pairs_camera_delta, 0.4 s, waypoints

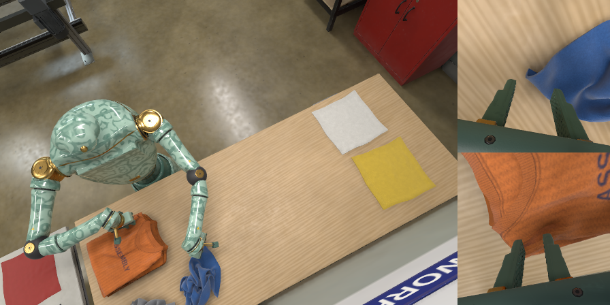R -478 348 1256, 9 37 93, -90 43 -8, 25. L -128 449 1262, 10 35 93, -24 92 -32, 46. Base. Camera 2189, -9 -36 -93

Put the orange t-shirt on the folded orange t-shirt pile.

R: position x=+4 y=-21 z=+29 rotation rx=+0.2 ry=+0.1 rz=-0.1 | L: position x=+0 y=+0 z=+0 | base forward=+0 left=+0 turn_left=+0.0
